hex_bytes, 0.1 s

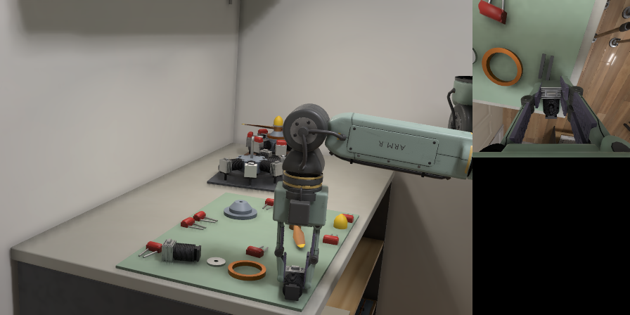R 119 408 884, 0 100 0, 99 0 -17, 31. Base. Camera 442, 1 24 97, 100 -5 0

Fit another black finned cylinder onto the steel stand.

8008007C0800800800D7B800800800
